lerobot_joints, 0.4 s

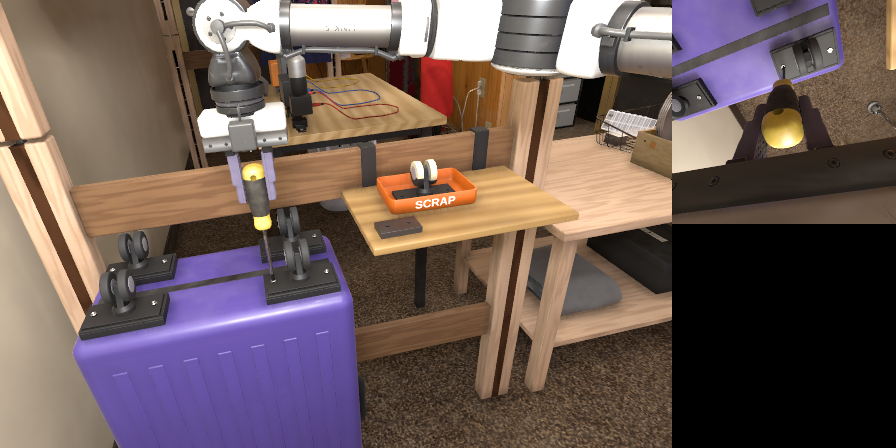R joints 42 92 -86 61 -90 95 84, 880 -134 846, -1 0 -100, -91 -42 1, 32. Torso joints 543. Base. Camera 568 364 1101, 32 -82 -48, -94 -32 -7
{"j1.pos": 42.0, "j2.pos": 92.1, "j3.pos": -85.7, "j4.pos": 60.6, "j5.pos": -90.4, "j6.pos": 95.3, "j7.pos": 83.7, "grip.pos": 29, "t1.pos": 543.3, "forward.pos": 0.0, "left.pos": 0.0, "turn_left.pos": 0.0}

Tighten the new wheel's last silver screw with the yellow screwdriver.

{"j1.pos": 40.9, "j2.pos": 92.2, "j3.pos": -86.2, "j4.pos": 58.4, "j5.pos": -90.0, "j6.pos": 94.9, "j7.pos": 140.0, "grip.pos": 22, "t1.pos": 543.1, "forward.pos": 0.0, "left.pos": 0.0, "turn_left.pos": 0.0}
